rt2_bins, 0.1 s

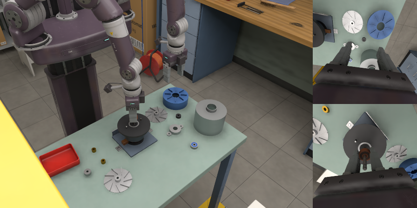R 389 9 138, -1 0 -100, -83 56 0, 29. L 358 248 211, 0 0 -100, -1 100 0, 68. Base. Camera 1041 -424 886, -57 49 -66, 64 77 2

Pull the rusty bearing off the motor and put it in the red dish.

0 128 128 129 128 128 164 255 128 128 128 128 128 128 70 128 128 128
